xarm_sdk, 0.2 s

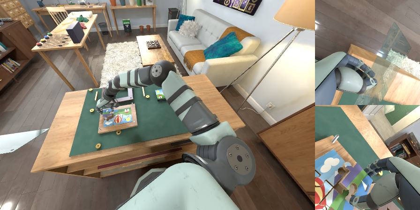R 597 16 59, 0 0 -100, 36 93 0, 51, tips 12 8 104, 20 71 106, 6 72 105, -8 36 47. L 530 433 206, 82 -45 -35, 19 -36 91, 0, tips 12 -34 104, 17 -47 104, 2 -44 105, -10 -46 101. Base. Head -34 52. Camera 118 -38 600, 51 -34 -79, -56 -83 0
right.set_servo_cartesian([596.8, 16.2, 59.5, 180.0, 0.1, 159.2])
right.set_gripper_position(540)
right.move_thumb(12.2, 7.6, 104.3)
right.move_index(19.7, 71.2, 105.5)
right.move_middle(5.6, 71.7, 105.5)
right.move_ring(-8.2, 35.6, 47.4)
left.set_servo_cartesian([529.9, 432.7, 205.9, 110.8, -12.1, 56.6])
left.set_gripper_position(0)
left.move_thumb(11.6, -34.3, 103.9)
left.move_index(17.2, -47.2, 103.7)
left.move_middle(2.2, -43.7, 104.7)
left.move_ring(-9.8, -45.7, 100.8)
base.move(0.0, 0.0, 0.0)
head.move(-33.7, 52.2)

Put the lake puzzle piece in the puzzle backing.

right.set_servo_cartesian([596.9, 15.5, 48.3, 179.7, 0.2, 158.9])
right.set_gripper_position(384)
right.move_thumb(13.5, 16.7, 104.5)
right.move_index(19.2, 66.3, 105.4)
right.move_middle(5.6, 68.4, 105.2)
right.move_ring(-8.2, 35.1, 47.8)
left.set_servo_cartesian([529.6, 431.8, 206.8, 110.7, -12.2, 56.5])
left.move_thumb(8.6, -47.6, 98.0)
left.move_index(17.1, -43.5, 102.5)
left.move_middle(3.4, -37.5, 102.0)
left.move_ring(-9.8, -45.9, 100.8)
base.move(0.0, -0.1, 0.0)
